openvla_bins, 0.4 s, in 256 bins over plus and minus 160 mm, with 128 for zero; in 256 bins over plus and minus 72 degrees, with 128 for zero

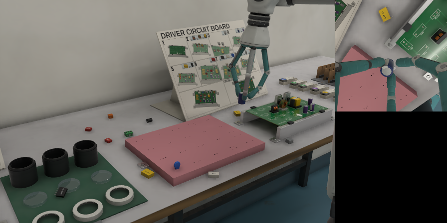R 230 -49 1048, -11 94 32, 70 30 -65, 22, tips 0 -19 199, 14 8 198, -14 9 199. Base. Camera 457, 0 -92 -38

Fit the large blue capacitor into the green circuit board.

203 131 120 131 186 142 26 128 128 128 128 128 128 128 128 128 128 128 128
